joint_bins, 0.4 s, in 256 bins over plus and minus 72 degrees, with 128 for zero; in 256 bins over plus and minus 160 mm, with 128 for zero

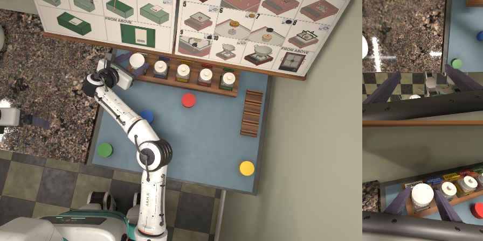R joints 106 6 -115 59 68 -76 92, 720 -155 133, 60 -40 -69, -55 -83 1, 69. L joints 116 34 -80 87 -67 114 -120, 440 175 279, 0 0 -100, 0 -100 0, 128. Torso joints 370. Base. Camera 332 -328 1158, 15 0 -99, 2 -100 1

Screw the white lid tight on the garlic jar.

133 159 128 161 125 166 91 137 128 128 128 128 128 128 128 255 129 128 128 128
